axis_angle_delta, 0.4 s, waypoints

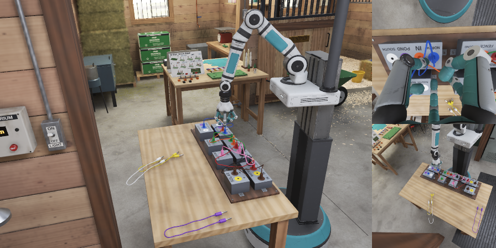R 459 -54 123, 1 0 -100, 70 71 1, 45, tips 0 -30 147, 26 -9 108, 18 24 146, -18 25 147, -26 -8 109. Base. Camera 711 1591 891, 0 -91 -42, -100 2 -5

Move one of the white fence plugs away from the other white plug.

position: 0.0 0.0 6.1; rotation: 0.08 0.99 0.13 0.1; gripper: 4.4; index: 0.0 0.0 0.0; middle: 0.0 0.0 0.0; ring: 0.1 -0.1 0.0; little: 0.0 0.0 0.0
base: 0.0 0.0 0.0
